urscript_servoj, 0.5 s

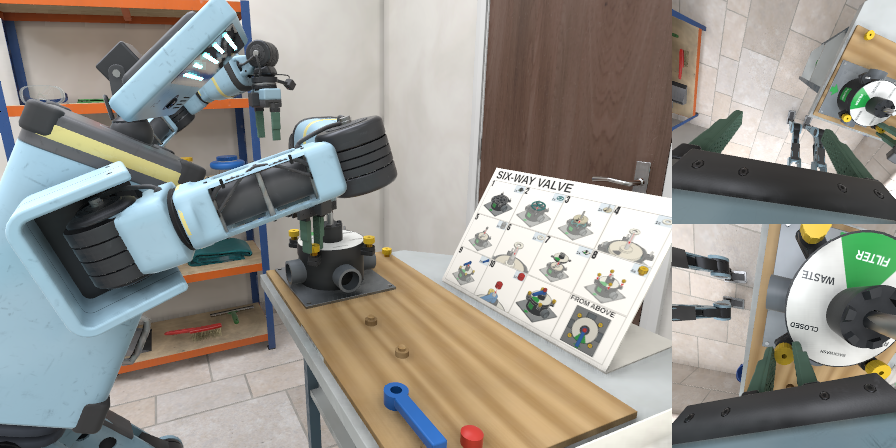R joints 136 21 -97 106 105 -84 -27, 442 -41 132, 0 1 -100, 94 34 0, 24. L joints 154 48 -93 85 -67 115 -138, 488 318 346, 0 0 -100, 0 -100 0, 110. Torso joints 388. Base. Camera 59 -871 442, 45 85 -28, 88 -48 -3
servoj([2.3681, 0.3701, -1.7008, 1.8454, 1.8396, -1.4656, -0.4758]) # right
rq_move(200) # right
servoj([2.6948, 0.8353, -1.6218, 1.4833, -1.1627, 2.0111, -2.4102]) # left
rq_move(0) # left
set_torso([0.388])
set_base([0.000, 0.000, 0.0000])

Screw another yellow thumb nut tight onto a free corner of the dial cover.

servoj([2.4530, 0.3606, -1.7988, 1.8448, 1.9024, -1.3872, 0.5627]) # right
rq_move(255) # right
servoj([2.6952, 0.8345, -1.6217, 1.4839, -1.1622, 2.0112, -2.4088]) # left
